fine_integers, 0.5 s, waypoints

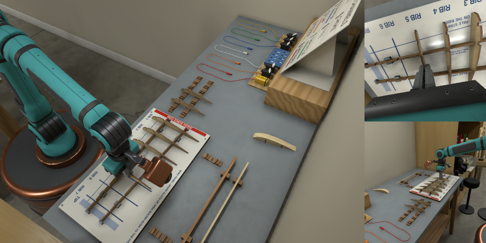R 645 -251 52, 0 0 -100, 32 95 0, 3. Camera 953 -602 823, -19 60 -77, 97 26 -4
64470,-25105,5184,-5116,-30992,24,289

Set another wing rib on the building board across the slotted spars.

64497,-25087,3779,-5122,-31012,34,0
